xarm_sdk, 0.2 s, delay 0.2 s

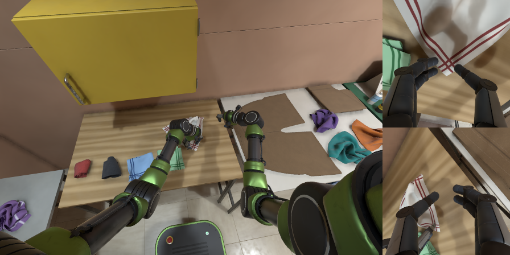R 650 -285 890, 45 9 -89, -52 -78 -34, 27, tips 0 -23 145, 12 21 146, -12 21 147. L 579 -96 807, 1 -1 -100, 30 -95 1, 30, tips 0 24 145, 12 -23 146, -12 -24 147. Base. Head -9 54. Camera 107 -13 1654, 57 -9 -82, -15 -99 0
right.set_servo_cartesian([649.7, -285.3, 890.2, -158.9, -17.9, -40.1])
right.set_gripper_position(180)
right.move_thumb(0.0, -22.6, 145.3)
right.move_index(11.5, 21.1, 146.3)
right.move_middle(-11.5, 21.2, 146.6)
left.set_servo_cartesian([579.1, -95.5, 807.0, 179.6, -0.3, 17.6])
left.set_gripper_position(206)
left.move_thumb(0.0, 24.2, 145.5)
left.move_index(11.5, -23.2, 146.2)
left.move_middle(-11.5, -23.6, 146.6)
base.move(0.0, 0.0, 0.0)
head.move(-8.7, 54.5)

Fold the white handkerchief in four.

right.set_servo_cartesian([649.5, -285.0, 890.3, -158.8, -18.0, -40.1])
right.set_gripper_position(178)
right.move_thumb(0.0, -22.7, 145.3)
right.move_middle(-11.5, 21.3, 146.6)
left.set_servo_cartesian([579.2, -95.2, 793.1, 180.0, -0.1, 16.9])
left.set_gripper_position(207)
left.move_index(11.5, -23.3, 146.1)
left.move_middle(-11.5, -23.3, 146.5)
base.move(-0.1, 0.0, 0.0)
head.move(-8.7, 54.4)
